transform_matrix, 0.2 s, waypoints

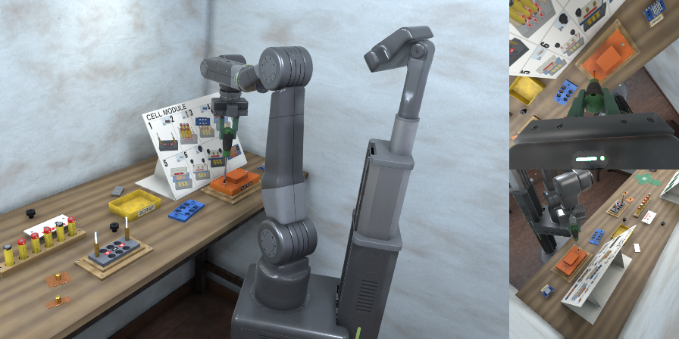R 311 -371 1040, 0 0 -100, -89 -45 0, 31. Base. Camera 15 1059 1587, 12 -90 -41, -98 -17 8
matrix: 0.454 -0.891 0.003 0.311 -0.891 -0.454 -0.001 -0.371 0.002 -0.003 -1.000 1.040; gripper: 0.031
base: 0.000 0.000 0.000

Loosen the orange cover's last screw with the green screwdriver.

matrix: 0.463 -0.886 0.003 0.312 -0.886 -0.463 0.002 -0.371 0.000 -0.003 -1.000 1.038; gripper: 0.022
